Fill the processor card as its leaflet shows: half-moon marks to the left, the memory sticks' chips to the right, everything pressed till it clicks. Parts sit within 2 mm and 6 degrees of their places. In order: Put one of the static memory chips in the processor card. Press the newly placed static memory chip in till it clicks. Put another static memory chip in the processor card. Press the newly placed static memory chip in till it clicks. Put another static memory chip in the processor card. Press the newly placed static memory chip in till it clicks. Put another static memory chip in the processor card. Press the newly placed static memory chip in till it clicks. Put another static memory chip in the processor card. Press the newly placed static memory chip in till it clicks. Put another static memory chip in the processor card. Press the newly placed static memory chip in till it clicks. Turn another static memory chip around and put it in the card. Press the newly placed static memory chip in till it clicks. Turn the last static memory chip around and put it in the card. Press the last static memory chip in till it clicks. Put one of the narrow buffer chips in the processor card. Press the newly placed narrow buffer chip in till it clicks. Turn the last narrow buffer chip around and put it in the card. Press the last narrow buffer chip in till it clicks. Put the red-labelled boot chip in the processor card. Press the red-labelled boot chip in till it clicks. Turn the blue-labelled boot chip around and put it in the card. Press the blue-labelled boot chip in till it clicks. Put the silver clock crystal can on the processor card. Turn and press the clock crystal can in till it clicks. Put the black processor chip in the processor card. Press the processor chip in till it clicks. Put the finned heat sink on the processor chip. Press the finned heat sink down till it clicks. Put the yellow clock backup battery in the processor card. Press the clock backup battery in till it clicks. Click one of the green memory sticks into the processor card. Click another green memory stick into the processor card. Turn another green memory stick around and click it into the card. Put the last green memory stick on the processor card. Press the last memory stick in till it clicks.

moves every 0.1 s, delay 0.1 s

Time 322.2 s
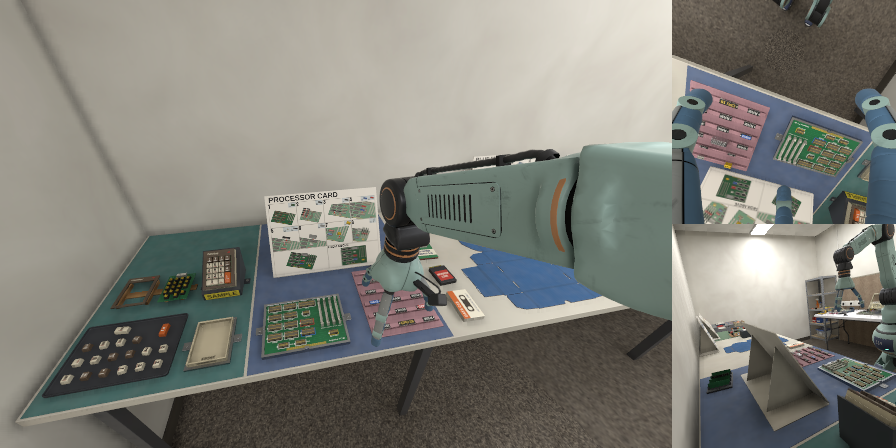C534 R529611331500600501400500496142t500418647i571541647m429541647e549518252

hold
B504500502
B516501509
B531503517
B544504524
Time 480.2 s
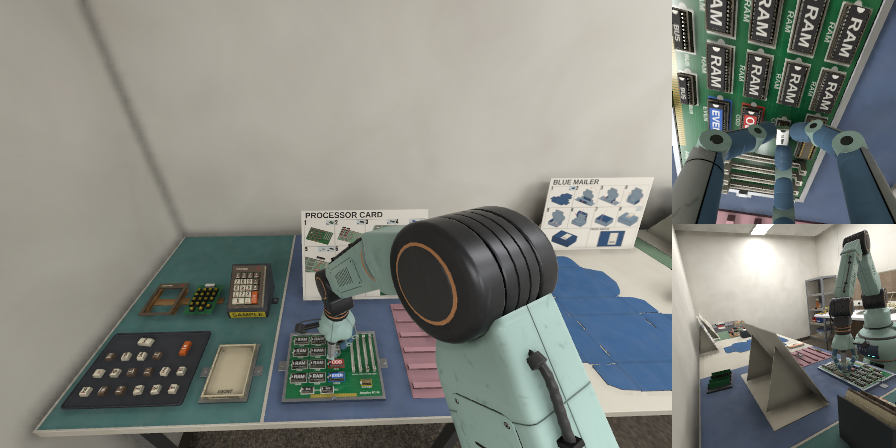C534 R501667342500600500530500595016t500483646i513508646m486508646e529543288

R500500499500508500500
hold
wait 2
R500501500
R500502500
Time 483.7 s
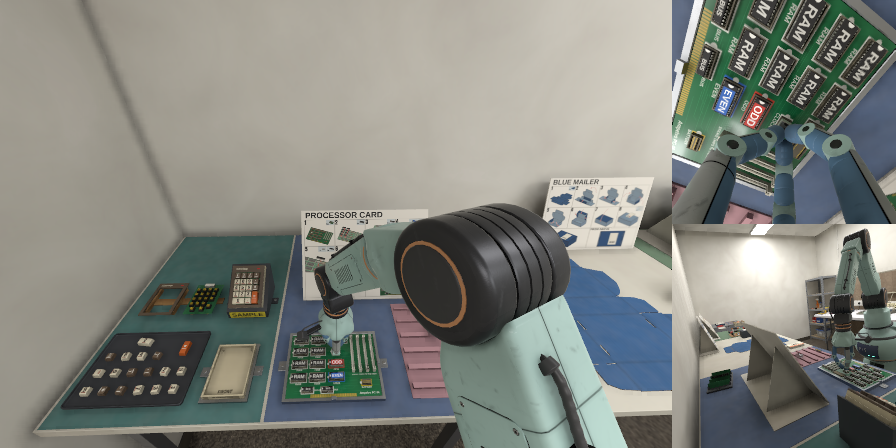C534 R500664342500600500496500600001t500493647i508505647m491505647e530541286

R500503500t500505497i494496496m505497497
R500506500t500506497i494496496m505497497
R500506500t500506497i493496496m505496497
R500508500t500507497i491495496m507495496
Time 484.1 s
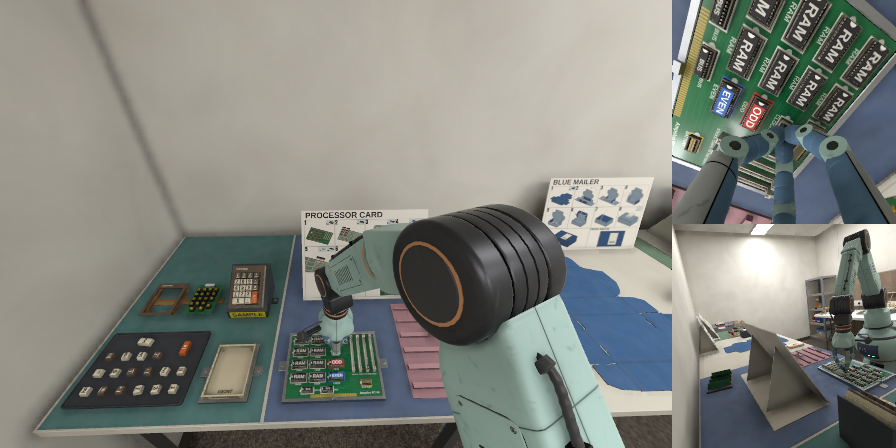C534 R500665342500600500496500600000t500494647i506504647m493504647e529542287

R500510500t500511494i486492492m512492492
R500511500t500513493i484490490m515491490
R500513500t500513493
R501513500
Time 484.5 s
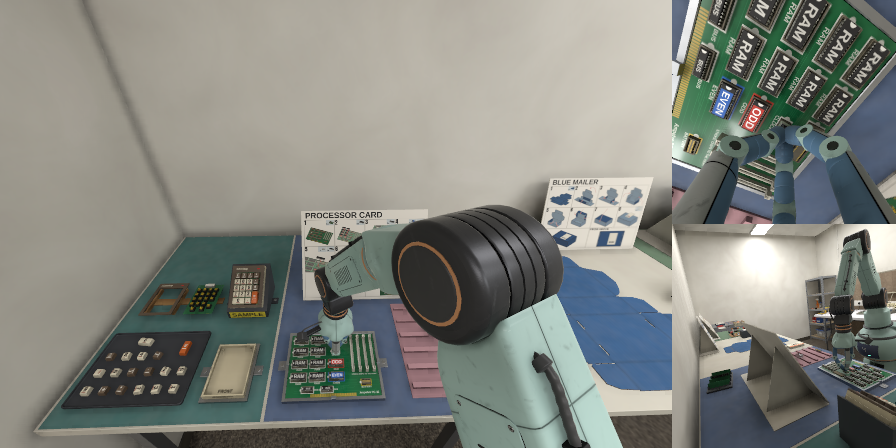C534 R500665342499600501496499600000t500495647i506504647m494504647e529542288

hold
hold
R501504500
R501494500
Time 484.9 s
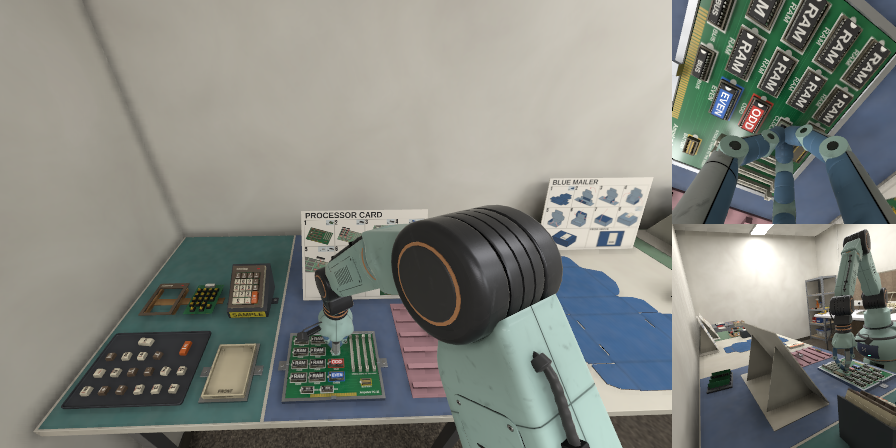C534 R500665342499600501496499600000t500495647i506504647m494504646e529542288

R503485499t500505496i492495494m507495494
R507479497t500491499i505502498m495502499
R515484496t500482500i514508499m486508500
R524492494t500483500i515508500m486508501
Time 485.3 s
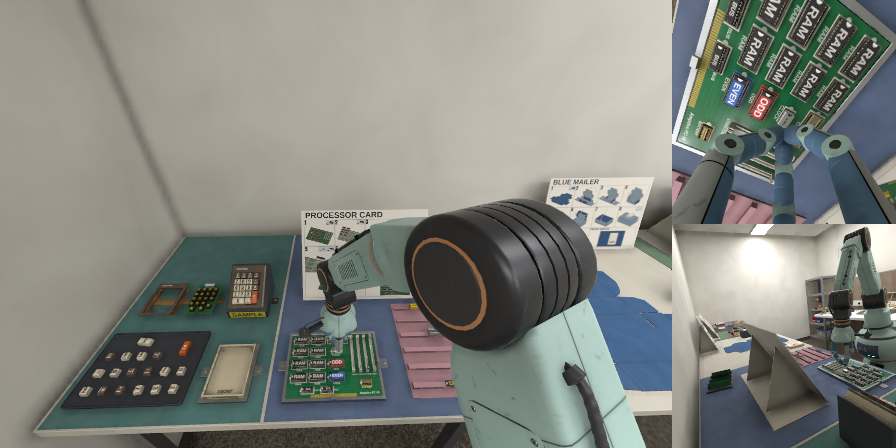C534 R502659341500600501496499600003t500490646i508504646m492505645e531539284

R534498492
R544499489t500496500
R553500486
R558500484
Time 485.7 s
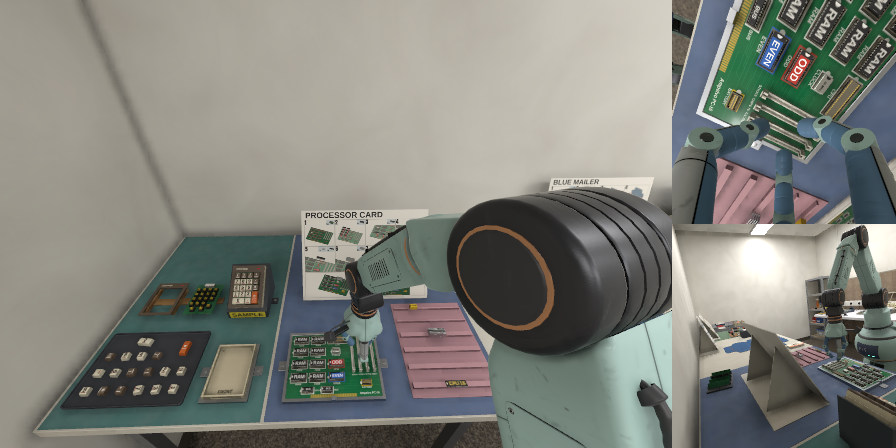C534 R519658337499600501496499600032t500475646i521512646m479512647e538534280

R559500484
R559499484
R559500485
R559500485499501499500
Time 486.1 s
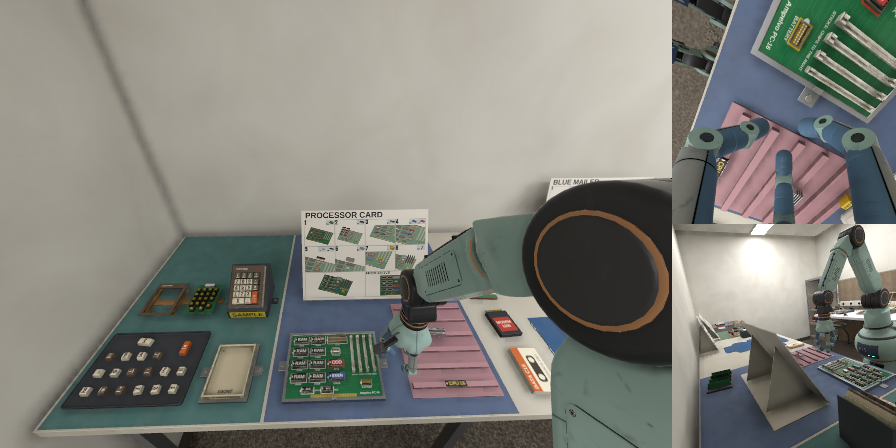C534 R545658330499600501496499600033t500475646i521512646m479512647e549529275

R554500486
R547501487
R537503490
R528506493
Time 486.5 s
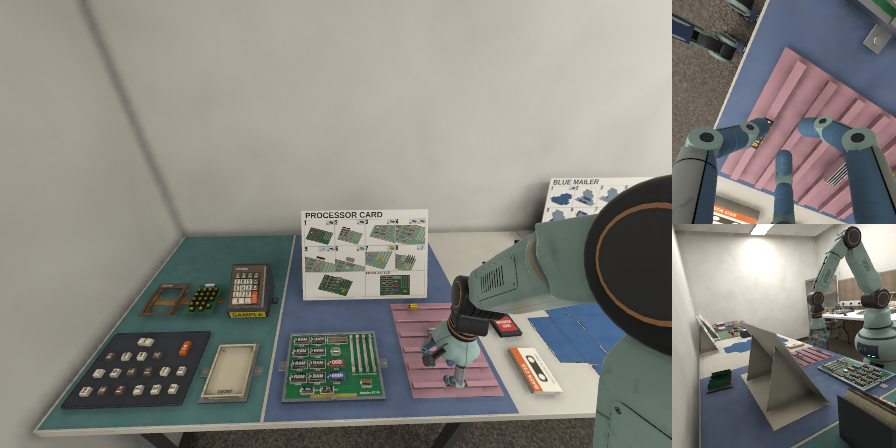C534 R568658323499600500497500600033t500475646i521512646m479512647e557527272

R518509496
R510510498500500500500
R504508499
R501506500
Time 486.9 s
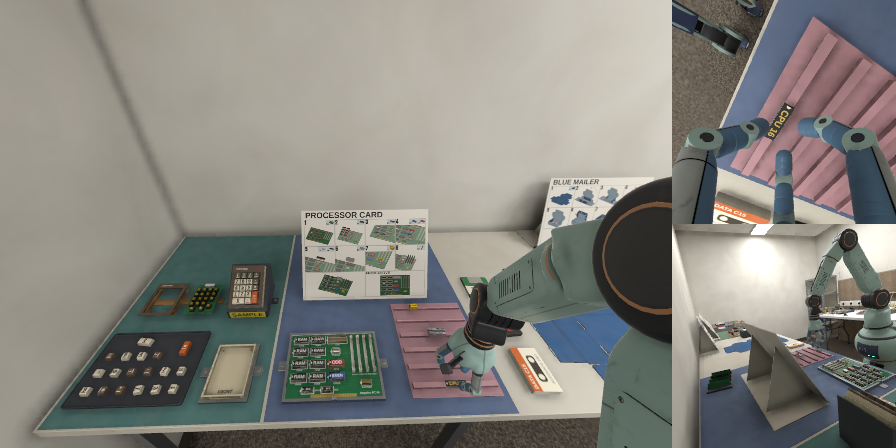C534 R575662322499600500497500600033t500475646i521512646m479512647e561528274

R500503500
hold
hold
R500506499
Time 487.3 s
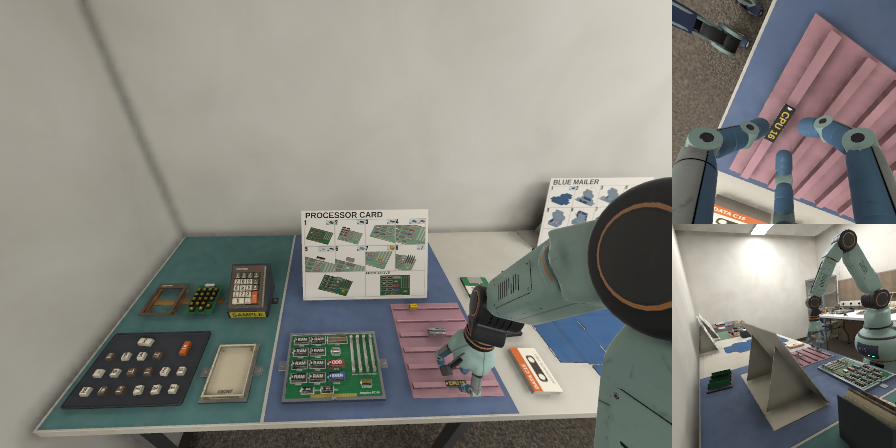C534 R575663322500600500497500600033t500475646i521512646m479512647e561529275

R501511499
R501513499500501500500
R500513499
R500511500
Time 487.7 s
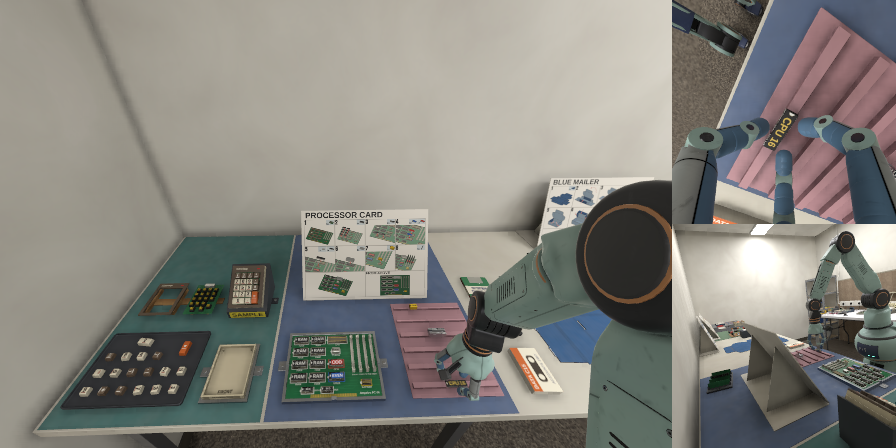C534 R575668321500600500497500600033t500475646i521512646m479512647e562531278

R500507500
R500503500
hold
Rt500506500i495498500m504498500
Rt500510500i492496500
